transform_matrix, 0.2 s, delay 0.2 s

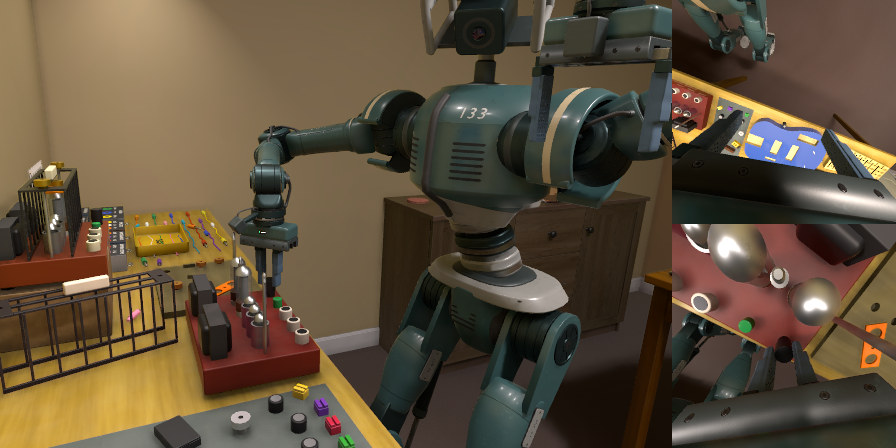R 358 -234 75, 0 0 -100, 55 -84 0, 24. L 252 332 408, 0 0 -100, 0 100 0, 110. Base. Camera 767 612 437, -54 -80 -25, -83 56 2
right matrix: 0.836 0.549 0.001 0.358 0.549 -0.836 0.004 -0.234 0.003 -0.003 -1.000 0.075; gripper: 0.024
left matrix: -1.000 -0.002 0.002 0.252 -0.002 1.000 -0.001 0.332 -0.002 -0.001 -1.000 0.408; gripper: 0.110
base: 0.000 0.000 0.000

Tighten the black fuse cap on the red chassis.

right matrix: 0.980 0.197 -0.003 0.358 0.197 -0.980 0.008 -0.234 -0.002 -0.008 -1.000 0.075; gripper: 0.000
